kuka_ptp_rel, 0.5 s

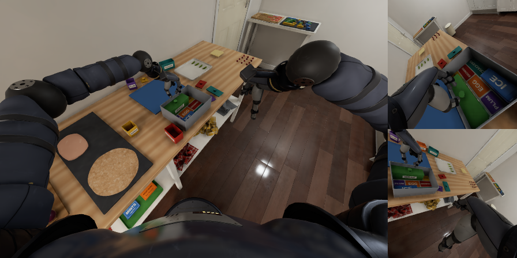R joints 76 60 -57 135 64 -97 67, 446 -210 250, 0 0 -100, 100 0 0, 96, tips 15 -12 123, 21 106 124, 4 106 125, -13 107 122, -28 104 102. L joints 87 27 -95 68 99 -48 -11, 665 76 121, -4 -1 -100, -65 76 2, 26, tips 15 -26 124, 24 -68 125, 6 -67 125, -10 -41 65, -22 -38 59. Torso joints 709. Base. Camera 122 -3 570, 57 -3 -82, -5 -100 0

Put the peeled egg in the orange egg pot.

R: PTP_REL {A1 0.13, A2 0.11, A3 0.15, A4 0.47, A5 0.18, A6 -0.23, A7 0.31}
L: PTP_REL {A1 0.35, A2 0.43, A3 -0.02, A4 0.95, A5 -0.33, A6 -0.04, A7 0.69}
L: GRIP(26.5)
L: SET_ring({ring_x 0.1, ring_y 0.9, ring_z 0.8})
SET_base({forward -3.6, left 0.0, turn_left 0.12})
